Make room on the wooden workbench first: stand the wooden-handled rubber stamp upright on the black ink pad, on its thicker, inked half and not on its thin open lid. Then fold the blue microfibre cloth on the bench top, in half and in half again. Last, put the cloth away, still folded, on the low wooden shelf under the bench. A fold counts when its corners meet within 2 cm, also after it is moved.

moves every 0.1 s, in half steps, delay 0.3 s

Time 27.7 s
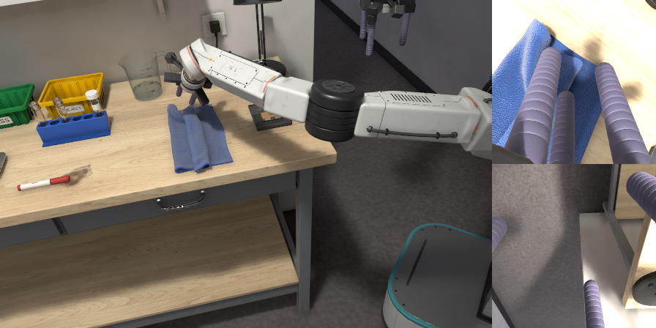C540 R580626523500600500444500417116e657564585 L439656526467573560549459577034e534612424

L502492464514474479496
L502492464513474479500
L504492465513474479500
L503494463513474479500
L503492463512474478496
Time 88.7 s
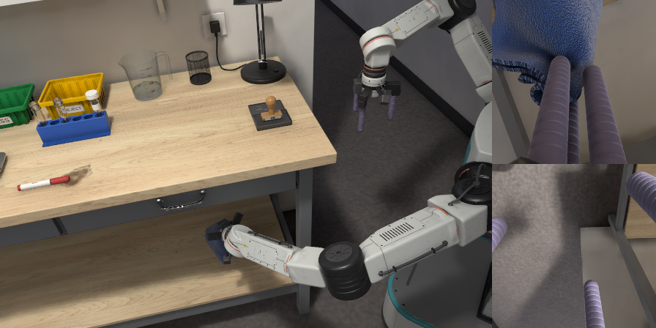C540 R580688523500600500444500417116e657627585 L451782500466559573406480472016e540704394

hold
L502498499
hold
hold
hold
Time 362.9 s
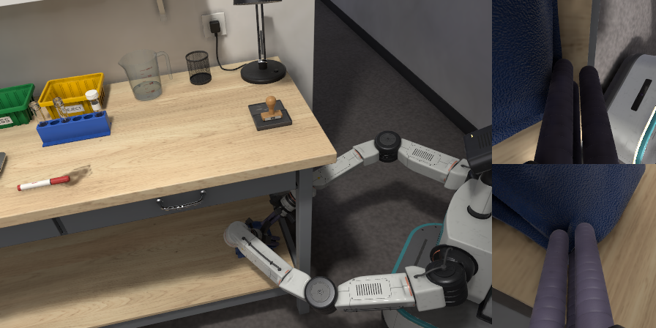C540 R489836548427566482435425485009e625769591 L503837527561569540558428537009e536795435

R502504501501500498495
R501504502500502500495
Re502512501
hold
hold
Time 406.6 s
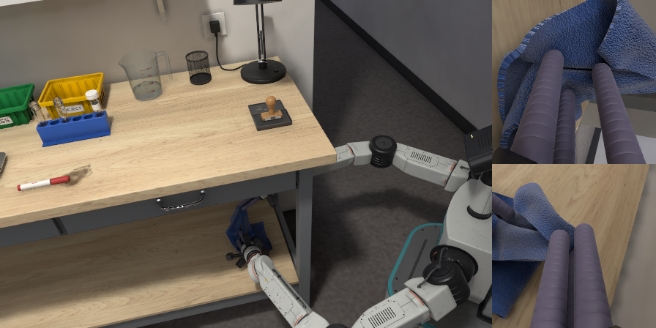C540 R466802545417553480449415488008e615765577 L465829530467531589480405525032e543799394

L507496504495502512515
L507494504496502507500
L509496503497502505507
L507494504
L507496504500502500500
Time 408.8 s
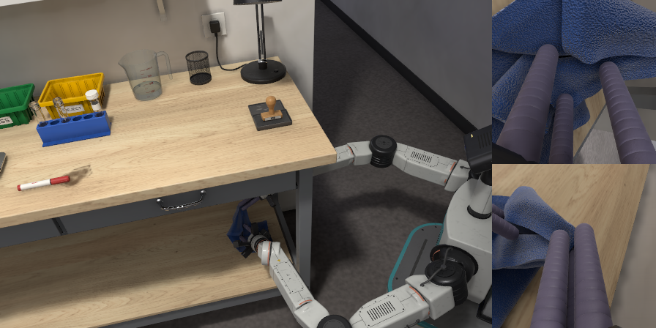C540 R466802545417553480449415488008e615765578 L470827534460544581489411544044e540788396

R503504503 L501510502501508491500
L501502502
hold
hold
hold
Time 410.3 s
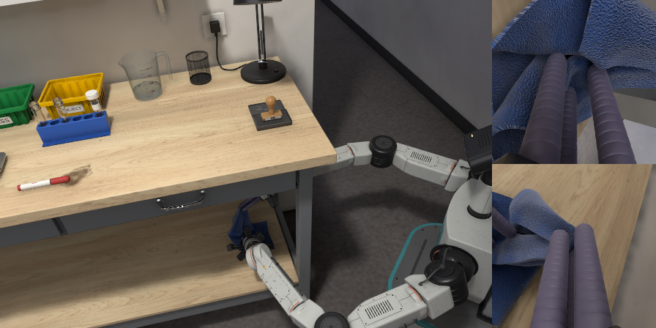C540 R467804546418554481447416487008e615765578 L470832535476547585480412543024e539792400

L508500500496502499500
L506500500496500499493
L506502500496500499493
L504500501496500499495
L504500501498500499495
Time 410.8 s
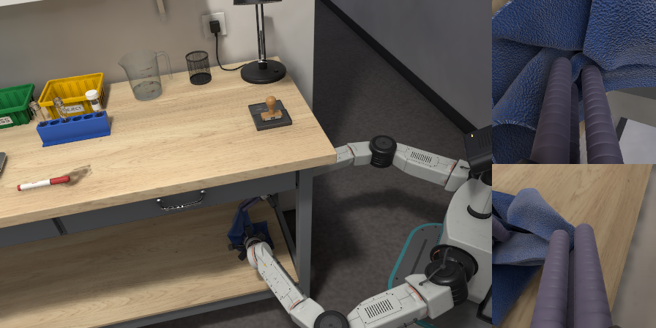C540 R467804546418554481447416487008e615765578 L471833535477551583479414547013e539791400

L502498501500502500495
L502494499
L501486498
L501476498
L501472496
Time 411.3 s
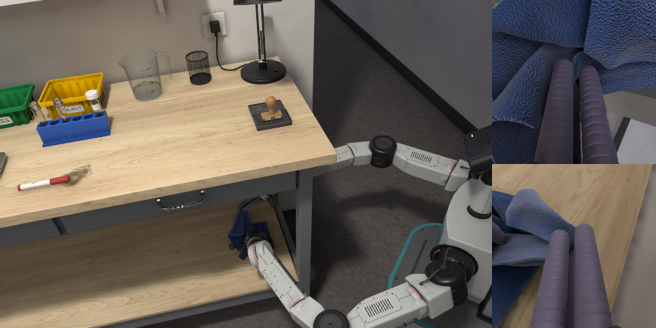C540 R467804546418554481447416487008e615765578 L472833535478553582479415549009e539790400

L501474496
L501478498
hold
L502494501
hold
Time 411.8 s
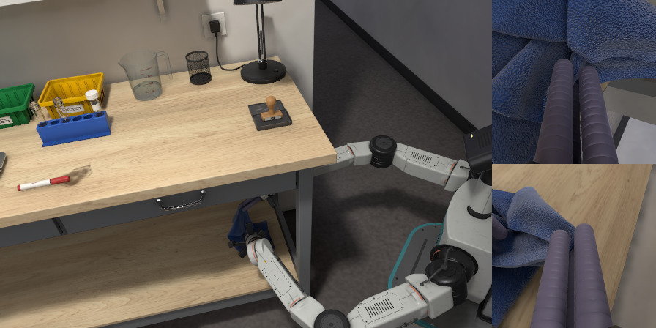C540 R467804546418554481447416487008e615765578 L472829534478553582479415549009e539787399

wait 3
R499496498 L498492494498500501500
R495494497 L497486489497502503500
R491492497499500502500 L492480481497506503500
R490492495 L489478478497508503500
R488492495499500502500 L487476477495508506500
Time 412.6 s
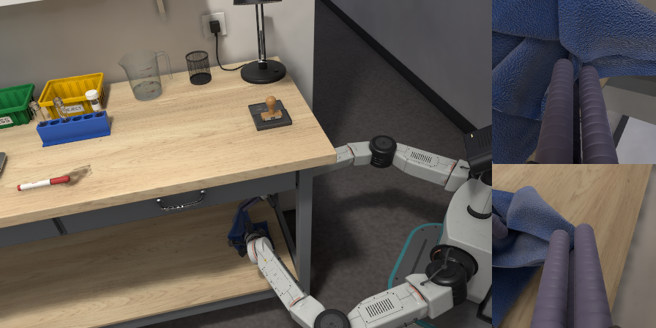C540 R466804546418554481447416487008e615765578 L472827534478553582479415549009e538787399

R488490495499500504500 L487478477495506506500
R488492495 L487480477495506504500
R488494493499500504500 L487482479497508503500e497504505
R488494495499500504500 L485482479496510501500e500510506
R488494495499500504500 L483486478496510499500e497506511
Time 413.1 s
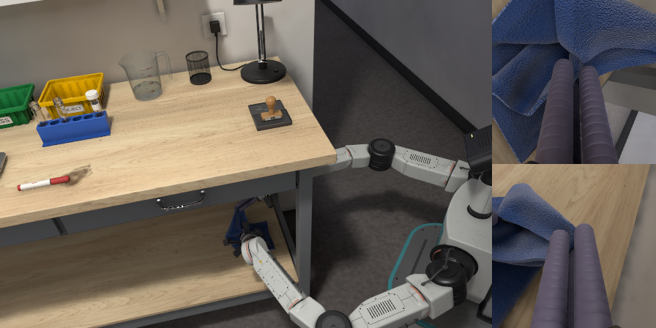C540 R463802545417552480449415488008e613767574 L469822528480555581485417553009e539785397

R488492493500500506500 L481484479498508499500
R489496493500502506500 L482486481498508501500
R491496497499502504500 L485488484498508501500
R493496496499500502500 L488490487498506501500
L494494494
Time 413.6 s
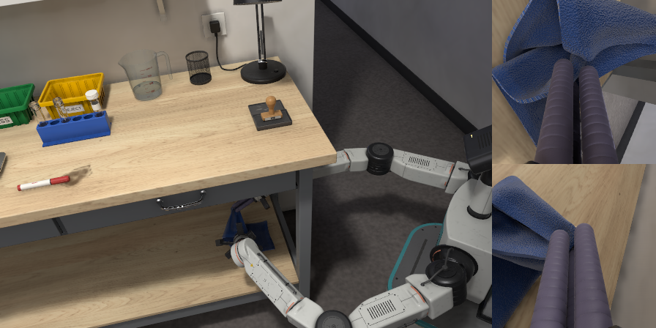C540 R459801543415549480452413488008e611769570 L464818522487558581490418557009e538785398

hold
hold
hold
R502496499 L497494497
R500494500499500502500 L493492496
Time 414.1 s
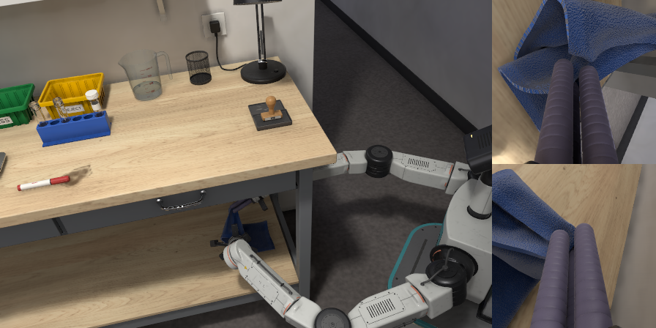C540 R457801543414547480454412489008e609770568 L461817519490559580493419558009e538784399

R498492499 L488490495
R498494501 L486490494
R499494498501500502500 L488490493
R500494500 L490492495
hold
hold
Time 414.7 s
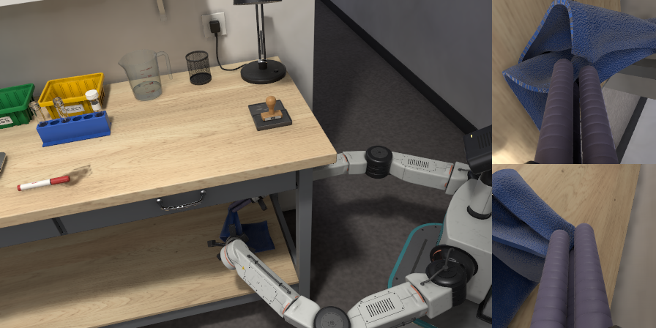C540 R456800542414546480455411490008e609770568 L458815518490559580493419558009e537784401

hold
L502496499
R504498499 L502498499499502498500
R508504500499500498500 L509500501498502494500
R515510502501500496500 L515504502499502490500
R521514502502500493500 L520508502500502485500
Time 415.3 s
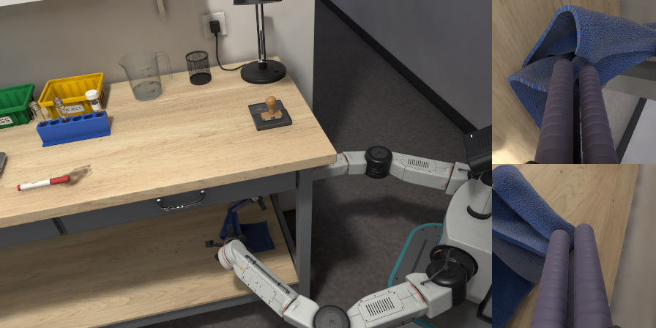C540 R456800542413546480456411489008e609770567 L457815517490559580493419558009e537784401

R525516501501500491500 L524512503499502482500
R525518499501500491500 L526512504498504480500
R523518501501500491500 L524512503498504480500
R523520501502500493500 L523514501499504482500
R525520501503500495500 L524512503499504482500
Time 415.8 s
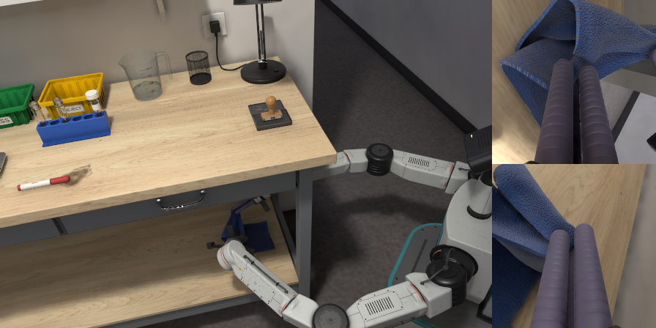C540 R460804543416550480451413489008e611769571 L461817518497560580484421559009e537784403

R523518501501498496500 L524512503499504482500
R523520501500498494500 L523512501499506482500
R523522501500500494500 L523514501499506484500
R523518501501500496500 L521512502499504484500
R519514500501500498500 L518510503500504485500
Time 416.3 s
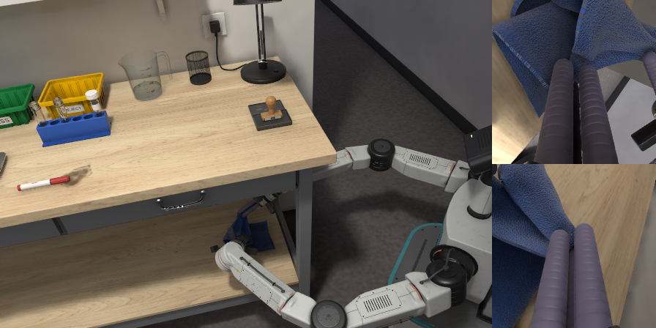C540 R466810543419555481446417487008e614768576 L467821519511560579473425561009e536784406

R513510502501500498500 L513506502498502488500
R508504500 L509504501
hold
hold
R502498499
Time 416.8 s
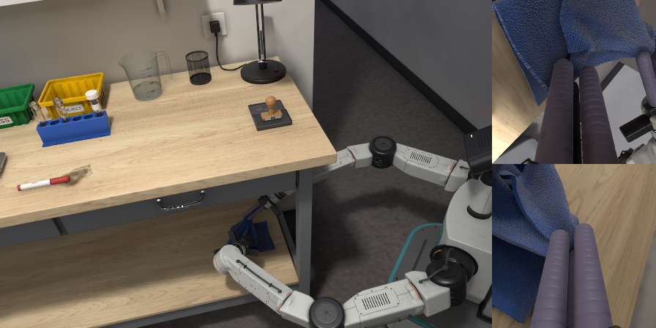C540 R471815543421559481443419486008e616767579 L472825519523558578464431562009e536786409

R504502501 L504500499501500502500
R509508501499500498500 L508504500499500504500
R513514502 L511508501498500507500
R516518504501500498500 L511510503496500507500e504510493
R516518504 L511512503494500508500
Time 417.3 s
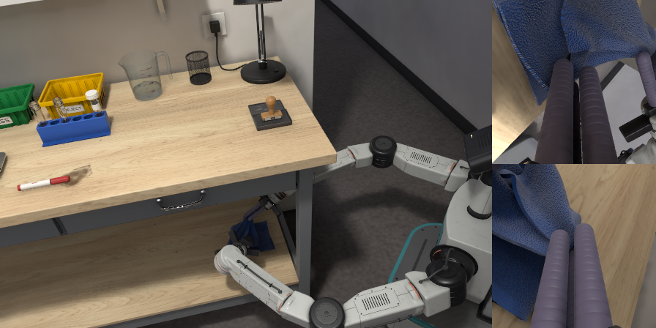C540 R472816544421559481443419486008e616767580 L473826519522559578465431563009e536786409

R517518501501500498500 L513516500494500508500
R518518503501500496500 L511514501497500509500
R516518504 L511514501498500513500
R516520504501500496500 L511514501497500518500
R516520504501500496500 L510516499496500522500
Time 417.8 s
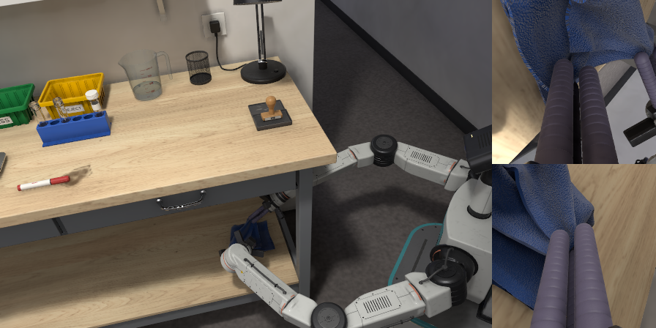C540 R476821544423561482441421486008e618768582 L476830519517564575470431566009e537787405

R513514502501500496500 L506516500498500520500
R511512501 L504512501499500517510
R511510501501500498500 L506506500498500521507
R511508503501500496500 L509500501497500524517
R512506505 L509498503498500520500
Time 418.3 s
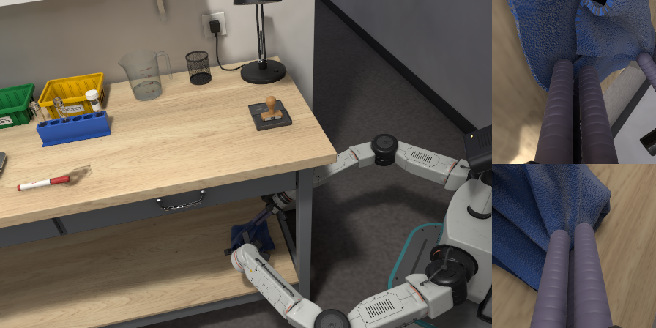C540 R479827545425564482438423485008e620768584 L478835520506567574482428567009e538787399

R516508504 L510498505499502511519
R518512503 L509498503499500504500
R518512505 L509498503501500502509
R518510503 L510496505500500500500
R516508505 L509498503498500501509
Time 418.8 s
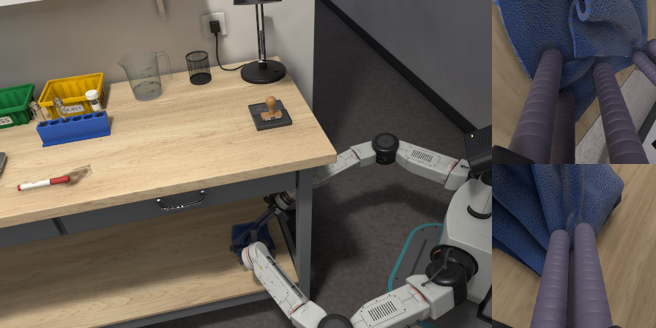C540 R483830546427566483436425485008e621768586 L480834521496568573494427568035e540786395

R516508505 L510498505
R514508504 L509498503499500498507
R511506503 L509496503
R509504503 L507498504
hold
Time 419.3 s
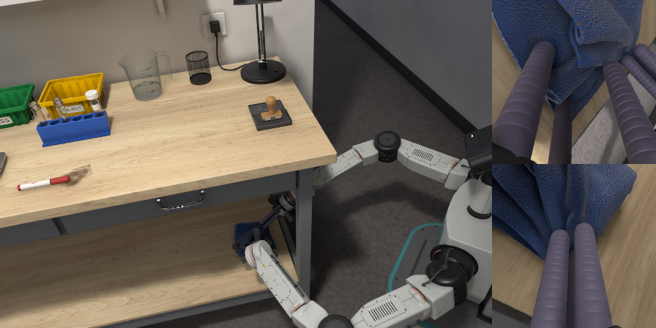C540 R487833547427566483436425485008e624769589 L482833522495568573494427568056e540785394

L502498501
hold
hold
L498496501500500487497
L496496499502502479489e493516525
L495498497502506487500
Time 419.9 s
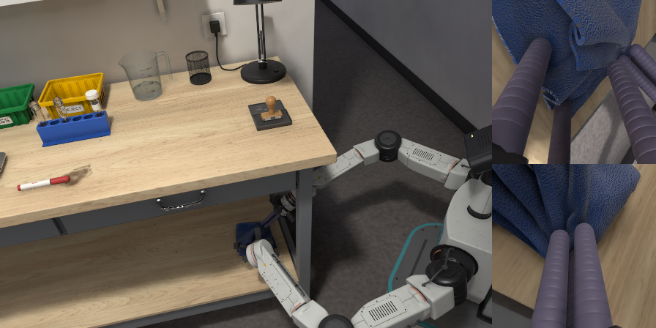C540 R488834548427566482436425485008e625769591 L483833522495568573494427568059e540785394

L496504495500508500497
L499502496499506511500
L501504498498504515500
L499504498498502515500
L502504499500500515500
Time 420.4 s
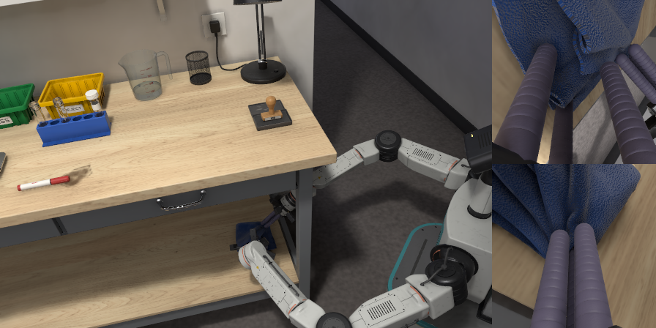C540 R488834548427566483436425485008e625769591 L482833521504568573491427568046e539787397

hold
hold
L500504500498500501500
hold
L500502500498500501506
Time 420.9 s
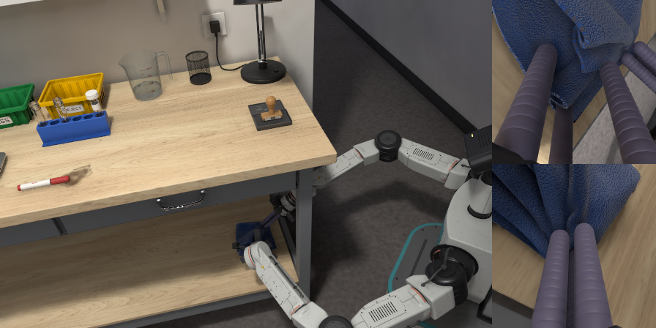C540 R488834548427566482436425485008e625769591 L482834521497568574500426568046e540787394

L502502501500498500500
L505500503500498500514
L507500504500496500500
L509502503498496501508
L510500505
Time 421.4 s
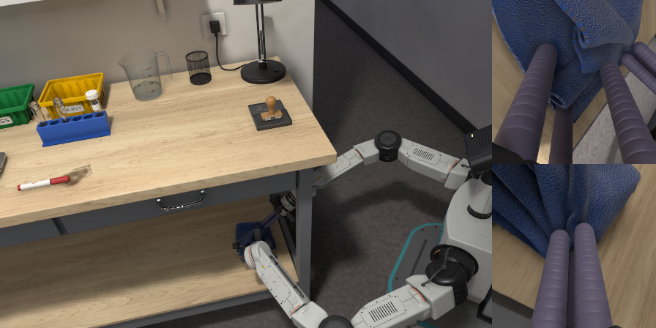C540 R488834548427566482436425485008e625769591 L482834521497568573500426568053e540787394

L510502505499498498508
L510500505499496498500
L510500505500498500506
L510500505500498500500
L507500504
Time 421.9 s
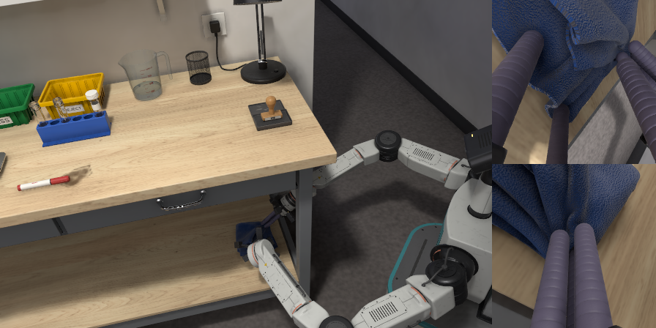C540 R488834548427566483436425485008e625769591 L484833522495568573497427568075e540786393

hold
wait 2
L502502501499500498500
L503504503499500496505
L506502505499498498500
L506500505499496498510
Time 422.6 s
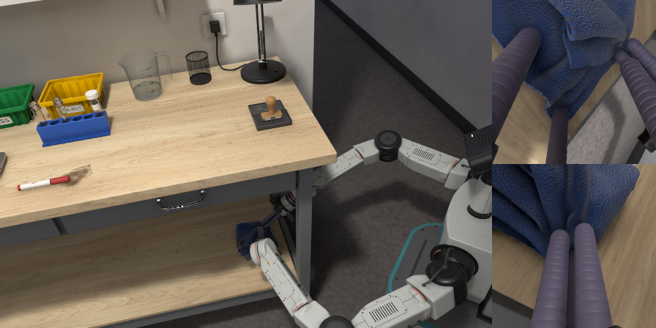C540 R488834548427566483436425485008e625769591 L485832523494568573496427568080e540785393

L506502505499494498500
L506502505
hold
hold
L503492503501498498500
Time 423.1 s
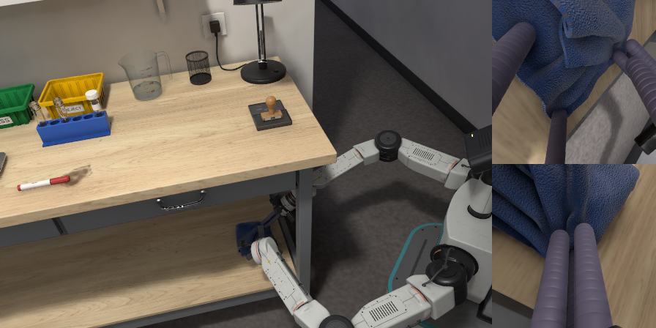C540 R488834548427566483436425485008e625769591 L486832524492568573494427568090e540785393

L502482501
L502470501498500499500
L502462499496502499495
L500464494489504499500
L500472487481504500491
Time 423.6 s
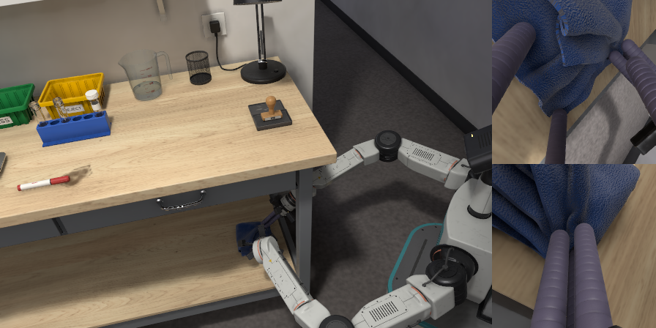C540 R488834548427566482436425485008e625769591 L486831524492568573492427568091e540784393

L502474487475506499500e487478531
L501476483472508498495e486476536
L501478483472508498500e486474538
L500480485475508499500e488476537
L501486489483504499500e492484528
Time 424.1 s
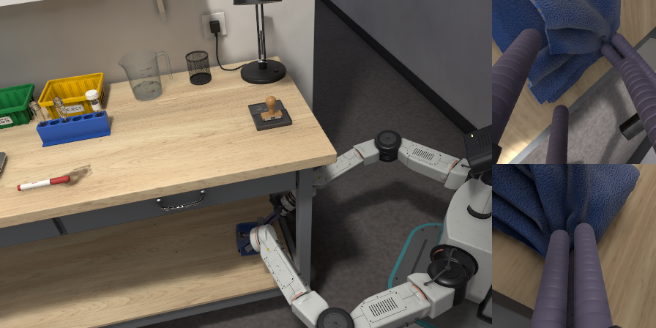C540 R488834548427566483436425485008e625769591 L486823522495577563494437577078e538778396

L500492494489502499500e495492518
hold
hold
L501498498
hold
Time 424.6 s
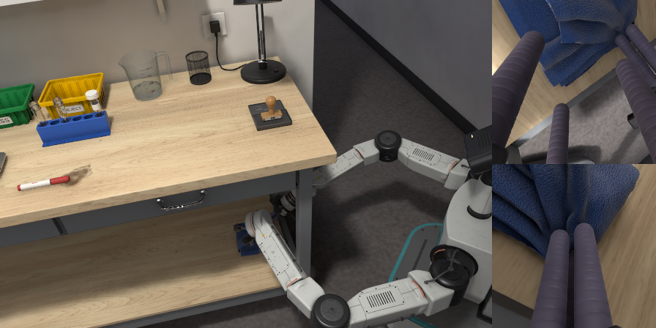C540 R488834548427566482436425485008e625769591 L486819518499588548498452588073e536773403

L500498500
R501498504 L499502504504498501500
R502500506 L500506506509498501504
R502504506 L499516509517494501500
R501506504 L496522516525492501506
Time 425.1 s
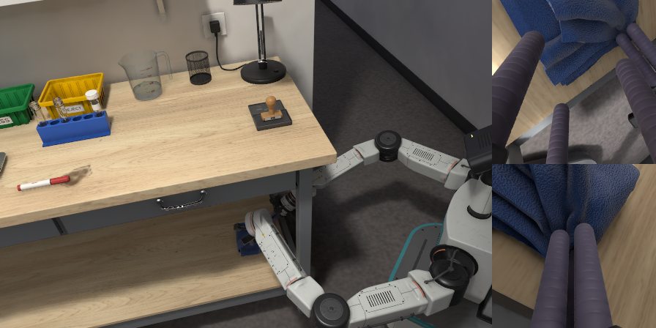C540 R488834548427566483436425485008e625769591 L486819518499588547498453588073e536773404

L495524516530492501500
L495524516530492501500
L495530510522492497500
L498532507513496496500
L499528502507498496500
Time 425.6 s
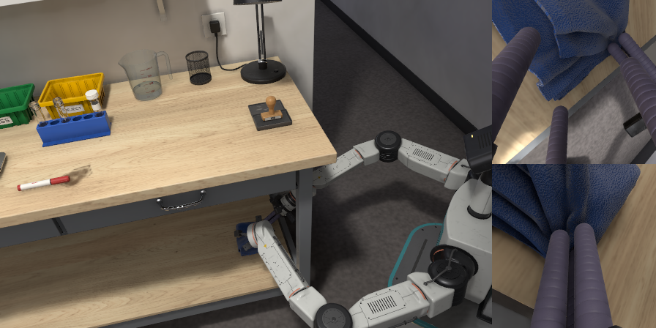C540 R488834548427565482436424485008e625770591 L485824521495578562494438578081e538778397

L500522500503498495500
L502514499501500502500
L504506501499500509507
L504504501
L505502503499498502514e501510502
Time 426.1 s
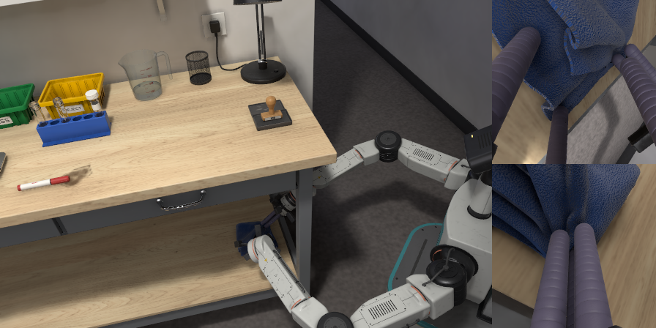C540 R488834548427565482436424485008e625770591 L484832523495571571488429570081e539784395

L507500504
L510500505500498500521
L510498505
L507498504498498499522
L505502503498498499500
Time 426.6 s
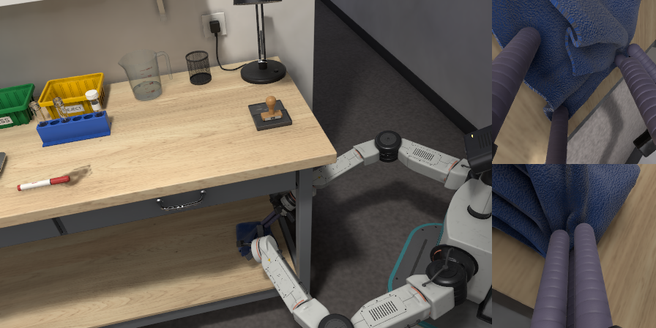C540 R488834548427565482436424485008e625770591 L485832523491570570491429570081e540784394

L506502505
L505502503
hold
hold
L504492501
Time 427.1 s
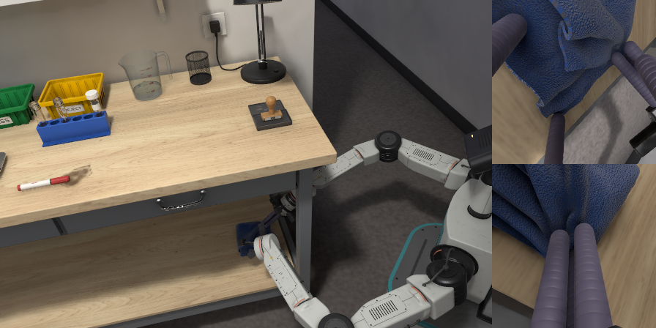C540 R488835549427565482436424485008e625770591 L486832524490571570490429570106e540784394

L504478501
R500502500 L502464501
L498456501500502500492
R502500501 L485460492500506500500
R503496503 L472468483498510501481
R502496508 L459480477498512501500
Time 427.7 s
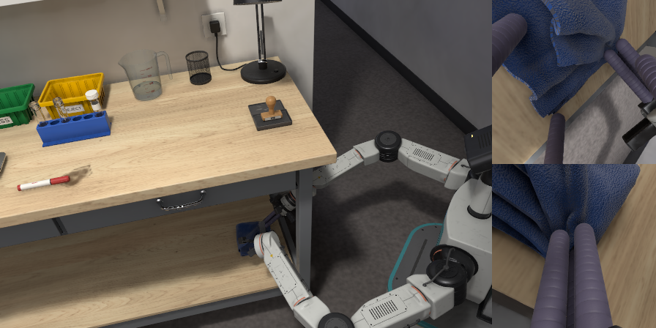C540 R488835548427565482436424485008e625770591 L487828525491571570490429570106e540782394

R504498507 L453488475496514501470
R504502507 L448494472496516499500e490512535
R502504506500500500510 L448494472496518501475e489510539
R500502506500500500507 L449496471496516501500
R498498507500500500514 L452492473496514501495
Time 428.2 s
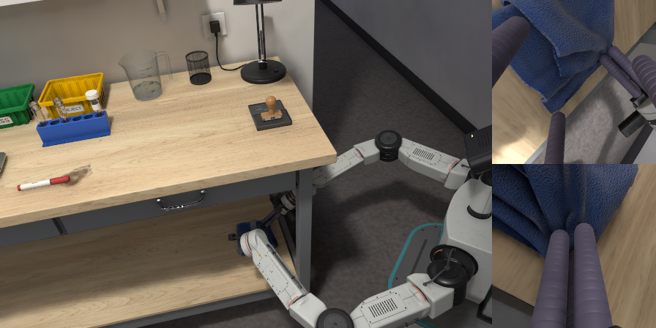C540 R488834549427566482436425485008e626769592 L478821520497572569497431572090e538780397

R498500507 L462496478498512501500
R498498507502500499513 L474496485498508501500
R497498509 L488498493
R496496507501500502517 L498498499
R497496505
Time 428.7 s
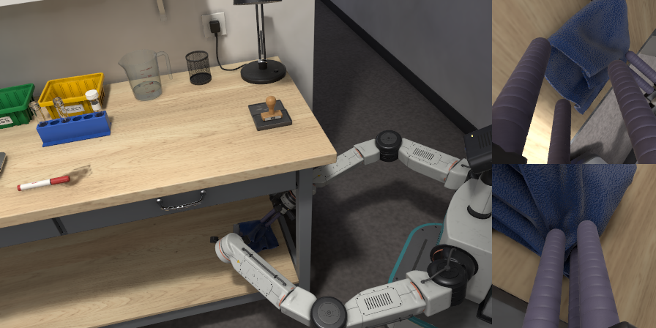C540 R488834551427566482436424485015e626770592 L465820513507574567508432573060e535780407

R499496502
R501490502
R501480502
R502468499
R505460496500500500520
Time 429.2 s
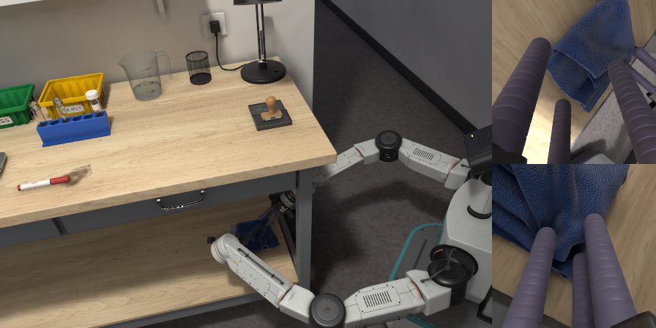C540 R487833552426565482437424485032e626770592 L463820512508574566509433574060e535780409

R521460494
R536464487500500500539
R544472474499500502500
R544478466500500506509
R539484457499500509500
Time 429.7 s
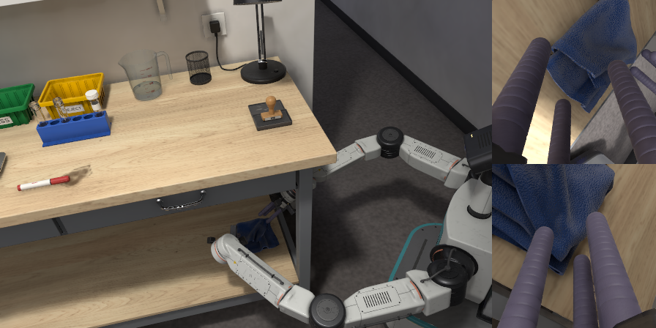C540 R489826552426565482437424485046e628765593 L463820512508574566509433574060e535780409

R532486448495498512508
R527488444496498514500
R526490442496498516508
R526490442496498516500e505544509
R524490447496500514503e502548506
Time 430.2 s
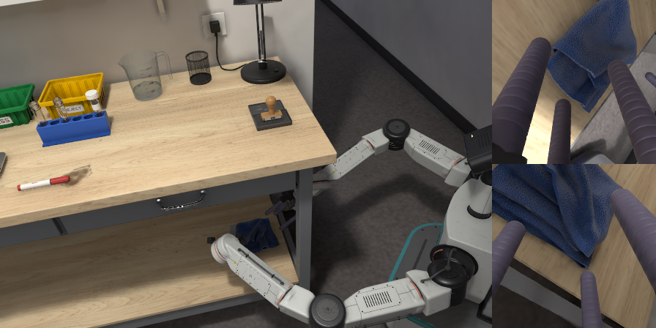C540 R500820542422560481442420486089e634761599 L463820512508574566509433574060e535780409

R517490459497500511500
R512492471499498509500
R506496486
R503496495499500502500
hold
